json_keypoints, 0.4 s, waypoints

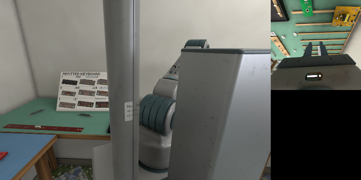R 388 -598 86, -7 -19 -98, 94 -33 -1, 26. Base. Camera -277 202 445, 90 -32 -30, -34 -94 1
{"arm": {"points": [396.9, -576.2, 203.2, 366.4, -590.8, 85.8, 409.8, -606.1, 85.4]}, "base": [0.0, 0.0, 0.000]}

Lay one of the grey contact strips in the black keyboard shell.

{"arm": {"points": [380.7, -651.8, 170.9, 353.6, -661.7, 52.2, 397.4, -675.8, 52.2]}, "base": [0.1, 0.0, 0.000]}
